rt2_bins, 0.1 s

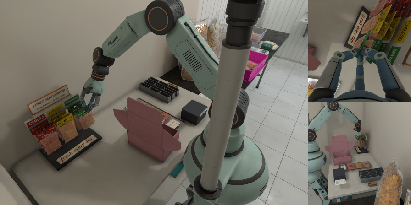R 551 218 224, 11 44 -89, 99 -1 11, 0, tips 0 -9 147, 7 5 146, -5 5 146. Base. Camera -147 589 837, 49 -61 -62, -77 -64 1

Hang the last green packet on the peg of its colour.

0 133 128 126 128 128 128 255 128 128 128 128 128 128 128 128 128 128 128 128
